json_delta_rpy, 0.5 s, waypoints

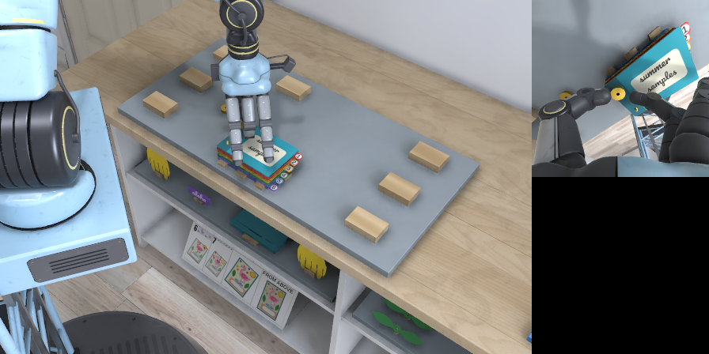R 452 235 69, -2 -8 -100, -17 -98 8, 28, tips 0 -27 158, 30 124 158, 0 24 160, -30 124 157. Camera 183 -741 973, 21 66 -72, 95 -31 0

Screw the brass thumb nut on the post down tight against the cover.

{"arm": {"position": {"x": 1.9, "y": -0.6, "z": 0.0}, "rotation": {"roll": 2.2, "pitch": 2.3, "yaw": 58.8}, "thumb": {"thumb_x": 0.0, "thumb_y": -0.4, "thumb_z": 0.1}, "index": {"index_x": 0.0, "index_y": 1.3, "index_z": -1.4}, "middle": {"middle_x": 0.0, "middle_y": 0.3, "middle_z": 0.8}, "ring": {"ring_x": 0.0, "ring_y": 0.7, "ring_z": -0.7}}}
